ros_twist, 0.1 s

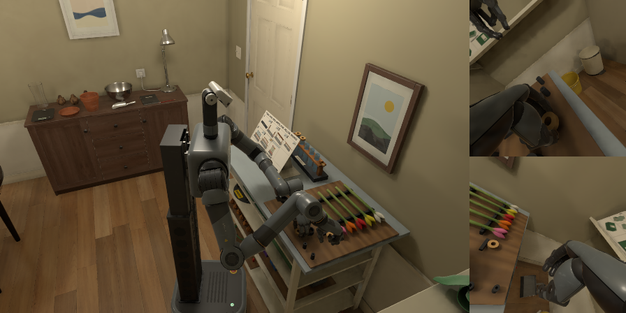R 535 -309 212, -2 0 -100, 100 1 -2, 25, tips 17 26 123, 25 67 125, 6 68 125, -13 40 67. L 470 -99 31, 0 0 -100, -41 91 0, 32, tips 16 -22 124, 26 -71 125, 6 -70 125, -13 -41 66. Base. Camera 182 -1159 1186, -2 83 -56, 100 3 0

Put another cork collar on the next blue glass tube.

right_twist: {linear: {x: 0.000, y: 0.000, z: 0.000}, angular: {x: 0.00, y: 0.00, z: 0.00}}
right_gripper: {position: 0.025}
right_thumb: {thumb_x: 0.000, thumb_y: 0.000, thumb_z: 0.000}
right_index: {index_x: 0.000, index_y: 0.000, index_z: 0.000}
right_middle: {middle_x: 0.000, middle_y: 0.000, middle_z: 0.000}
right_ring: {ring_x: 0.000, ring_y: 0.000, ring_z: 0.000}
left_twist: {linear: {x: 0.000, y: 0.000, z: 0.000}, angular: {x: 0.00, y: 0.00, z: 0.00}}
left_gripper: {position: 0.017}
left_thumb: {thumb_x: -0.001, thumb_y: -0.072, thumb_z: -0.008}
left_index: {index_x: -0.003, index_y: 0.035, index_z: 0.001}
left_middle: {middle_x: 0.000, middle_y: 0.047, middle_z: -0.007}
left_ring: {ring_x: 0.002, ring_y: 0.000, ring_z: -0.021}
cmd_vel: {linear: {x: 0.000, y: 0.000}, angular: {z: 0.00}}
